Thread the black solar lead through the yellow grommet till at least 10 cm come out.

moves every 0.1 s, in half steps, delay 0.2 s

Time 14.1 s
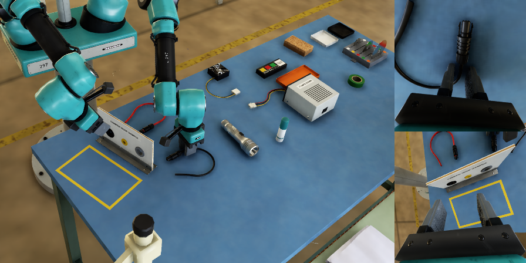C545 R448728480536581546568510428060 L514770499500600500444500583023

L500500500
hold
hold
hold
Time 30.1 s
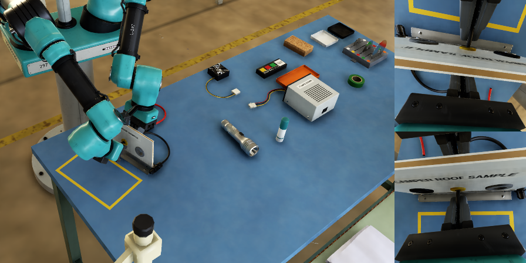C545 R461761485531577556587500451004 L472759500483596478420500559005

hold
hold
hold
hold
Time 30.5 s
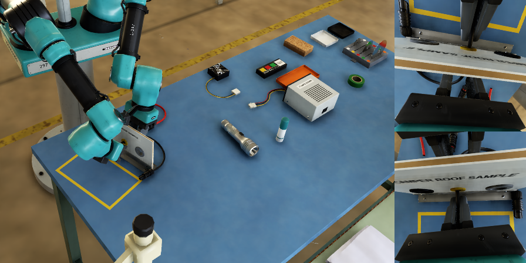C545 R461761485531577556587500451004 L473759499483596478420500559031

R497500497499500501500
R489502492497506503500
R478502482496512504500 L500496503
R464502471494518506500 L504486507
R455502466492522506500 L510472515
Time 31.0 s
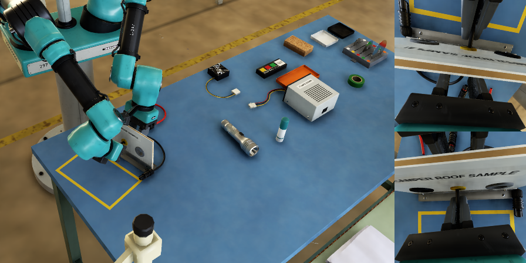C545 R460761485531578555586500450004 L473759500483596478420500559034

R451502464490524507500 L518458525
R448504467489524509500 L525444532
R446504470492522509500 L528432535
R444504472492522509500 L526428536
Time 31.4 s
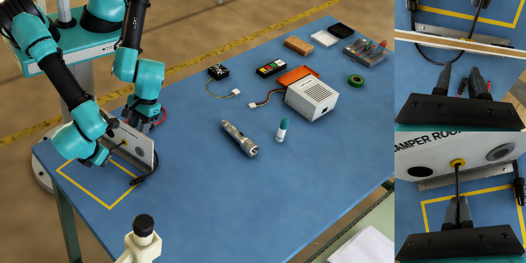C545 R451762478536582545578501437004 L475754503483596478420500559034

R440504473490522507500 L525430535
R441502474492520506500 L522440529
R451502478494516506500 L516456521
R464502482496510504500 L509474514
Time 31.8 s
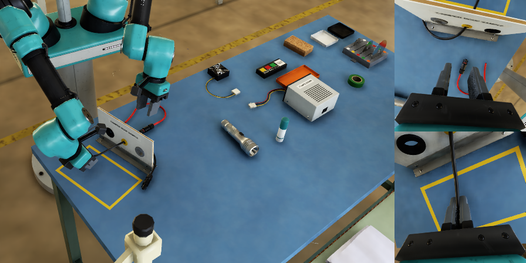C545 R441763473538586534566501425004 L481739511483596477420500559034

R479500491497504503500 L503488506
R489500495499502501500
R494498494
hold
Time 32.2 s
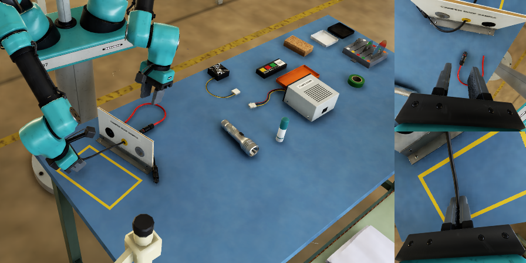C545 R434763470538588528559500419004 L483732514483596478420500559034

R494498497499500501540
R496500499
R500500503
R506500506
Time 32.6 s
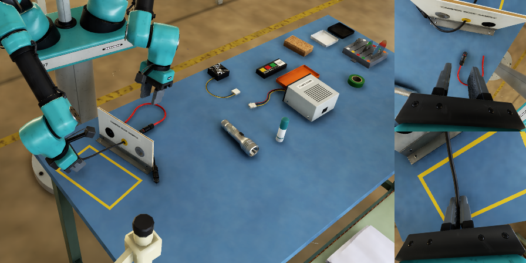C545 R433763470538589527558500419010 L483732514483596478420500559034

R503494503
R494484494 L500500500
R484466488
R477446481
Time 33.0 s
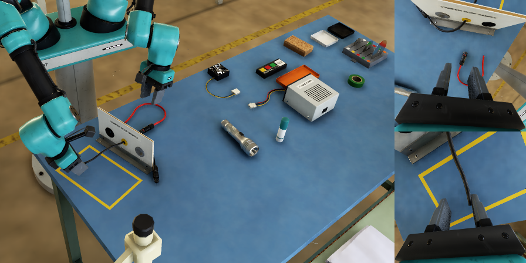C545 R433763470538589527559500419044 L483732514483596478420500559034

R474428478
R477420478
R483424481
R488442486
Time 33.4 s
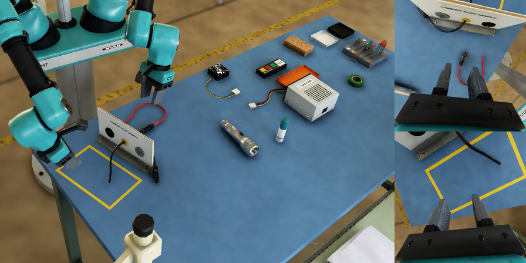C545 R429752466538589527559500419044 L483732514483596478420500559034

R491462492
R496482496
hold
hold
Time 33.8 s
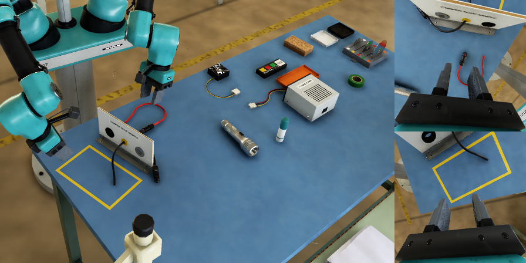C545 R426739463538589527559500419044 L483732514483596478420500559034

hold
hold
hold
hold
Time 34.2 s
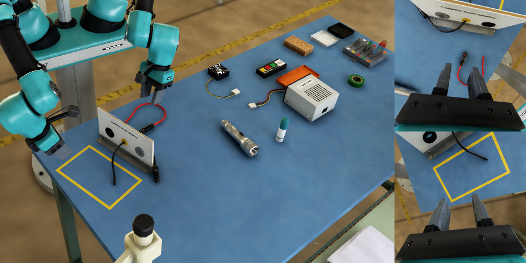C545 R426738463538589527559500419044 L483732514483596478420500559034

hold
hold
hold
hold
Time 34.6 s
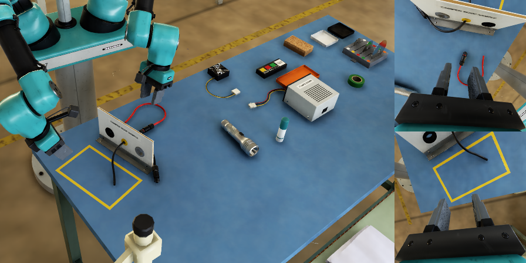C545 R426738463538589527559500419044 L483732514483596478420500559034

done
